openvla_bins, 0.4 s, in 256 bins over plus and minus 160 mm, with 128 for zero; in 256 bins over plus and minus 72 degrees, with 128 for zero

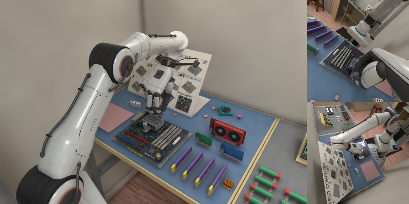R 32 35 1005, 3 82 57, -65 45 -61, 15, tips 22 48 176, 34 83 178, 9 85 178, -14 61 80, -31 59 72. Base. Camera 667, -4 -83 -56

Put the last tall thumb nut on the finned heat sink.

128 127 128 125 59 82 28 128 129 128 128 129 128 128 128 128 128 127 129 128 128 129 128 128 128
